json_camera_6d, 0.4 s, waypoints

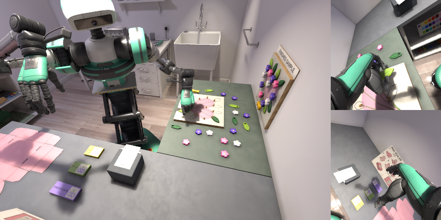R -360 -37 506, 7 76 65, 19 63 -75, 96, tips 15 -12 123, 21 106 124, 4 106 125, -13 107 122, -28 104 102. L 111 9 909, 6 70 71, 6 -72 70, 12, tips 17 -28 107, 18 -65 108, 6 -45 63, -10 -43 56, -22 -42 51. Base. Camera 667, -7 -76 -65
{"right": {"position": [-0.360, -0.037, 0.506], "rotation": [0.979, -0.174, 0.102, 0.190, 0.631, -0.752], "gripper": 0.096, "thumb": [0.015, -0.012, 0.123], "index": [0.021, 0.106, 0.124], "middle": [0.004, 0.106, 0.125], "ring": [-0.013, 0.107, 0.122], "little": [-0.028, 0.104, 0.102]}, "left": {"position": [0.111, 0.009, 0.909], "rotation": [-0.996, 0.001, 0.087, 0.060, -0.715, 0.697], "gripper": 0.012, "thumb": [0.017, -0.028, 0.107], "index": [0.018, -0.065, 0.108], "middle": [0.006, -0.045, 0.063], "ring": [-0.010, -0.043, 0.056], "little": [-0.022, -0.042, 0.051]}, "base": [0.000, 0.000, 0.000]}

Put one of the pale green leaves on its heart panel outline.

{"right": {"position": [-0.360, -0.038, 0.506], "rotation": [0.979, -0.175, 0.102, 0.191, 0.630, -0.753], "gripper": 0.096, "thumb": [0.015, -0.012, 0.123], "index": [0.021, 0.106, 0.124], "middle": [0.004, 0.106, 0.125], "ring": [-0.013, 0.107, 0.122], "little": [-0.028, 0.104, 0.102]}, "left": {"position": [0.128, -0.013, 0.933], "rotation": [-0.966, 0.208, -0.155, -0.257, -0.684, 0.683], "gripper": 0.000, "thumb": [0.017, -0.030, 0.105], "index": [0.019, -0.061, 0.106], "middle": [0.006, -0.044, 0.065], "ring": [-0.010, -0.042, 0.058], "little": [-0.021, -0.040, 0.053]}, "base": [0.000, 0.000, -0.001]}
